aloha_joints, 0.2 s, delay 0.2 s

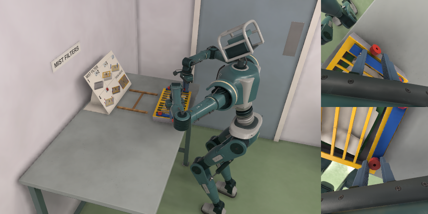R joints 86 25 -85 108 -93 95 28, 398 -48 68, 0 0 -100, 81 -58 0, 26. L joints 76 77 -75 136 -91 94 -164, 308 283 64, -1 1 -100, 68 73 0, 34. Torso joints 357. Base. Camera -370 1617 1171, 41 -71 -57, -86 -52 2
[1.319, 1.338, -1.303, 2.378, -1.594, 1.644, -2.859, 0.31, 1.496, 0.439, -1.476, 1.881, -1.615, 1.650, 0.487, 0.23, 0.357, 0.000, 0.000, 0.000]

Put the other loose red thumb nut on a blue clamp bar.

[1.347, 1.338, -1.337, 2.380, -1.593, 1.632, -1.998, 0.30, 1.480, 0.438, -1.461, 1.882, -1.628, 1.662, 1.379, 0.15, 0.358, 0.000, 0.000, 0.000]
